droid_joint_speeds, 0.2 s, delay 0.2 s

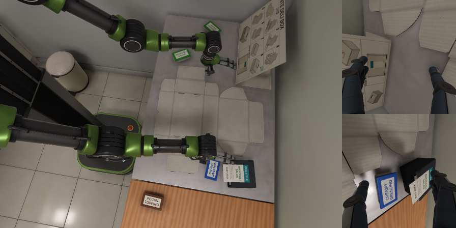R joints -8 39 45 1 -87 11, 759 -138 76, 60 -3 -80, 80 -3 60, 126, tips 0 -76 146, 12 74 147, -12 75 147. L joints 10 37 50 0 -89 -5, 745 334 76, 60 6 -80, -79 -8 -60, 126, tips 0 75 145, 12 -74 147, -12 -74 147. Torso joints 795. Base. Camera 589 -302 1084, -7 33 -94, 99 14 -2

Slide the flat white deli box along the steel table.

[0.00, 0.04, -0.28, 0.00, 0.24, 0.00, 0.00, 0.000, 0.000, 0.000, 0.000, 0.000, 0.000, 0.000, 0.000, 0.000, 0.00, 0.04, -0.29, 0.00, 0.24, 0.00, 0.00, 0.000, 0.000, 0.000, 0.000, 0.000, 0.000, 0.000, 0.000, 0.000, 0.000, 0.000, 0.000, 0.00]
